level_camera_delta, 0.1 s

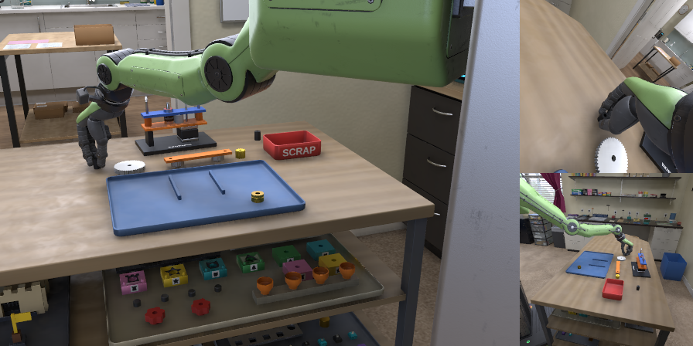R -338 364 1043, 0 100 0, -71 0 70, 7, tips 14 34 124, 24 57 126, 6 54 125, -10 43 56. Base. Camera 1245, 0 36 93, 100 1 0

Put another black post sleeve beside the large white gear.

R500503500500500500504t500498500i499502500m500503500r500500500 B500500500
